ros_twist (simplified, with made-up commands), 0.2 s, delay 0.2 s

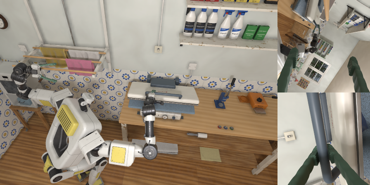R 749 -190 1172, 74 59 -33, -23 -24 -94, 9. L 121 279 1387, 79 -59 -15, 32 19 93, 124. Camera -33 -965 2213, 45 57 -69, 79 -61 1

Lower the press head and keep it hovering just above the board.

right_twist: {linear: {x: -0.017, y: -0.014, z: -0.083}, angular: {x: 0.00, y: 0.04, z: -0.01}}
right_gripper: {position: 0.000}
left_twist: {linear: {x: 0.000, y: 0.000, z: 0.000}, angular: {x: 0.00, y: 0.00, z: 0.00}}
left_gripper: {position: 0.124}
